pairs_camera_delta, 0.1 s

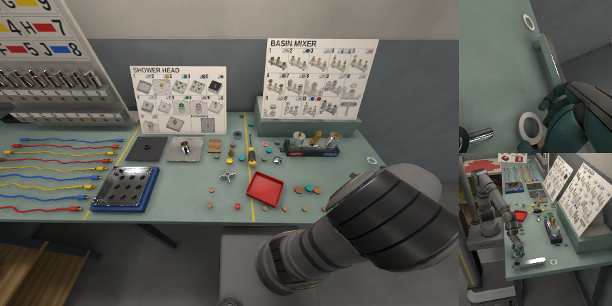R 520 174 539, 10 79 61, 90 -33 28, 31, tips 13 10 91, 13 70 91, 5 37 62. Base. Head 0 50. Camera 1331, 0 -64 -77

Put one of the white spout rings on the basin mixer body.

position x=+1 y=+6 z=+4 grip=-1 thumb thumb_x=+0 thumb_y=+0 thumb_z=+0 index index_x=+0 index_y=+0 index_z=-1 middle middle_x=+0 middle_y=+0 middle_z=+0 | base forward=+0 left=+0 turn_left=+0.0
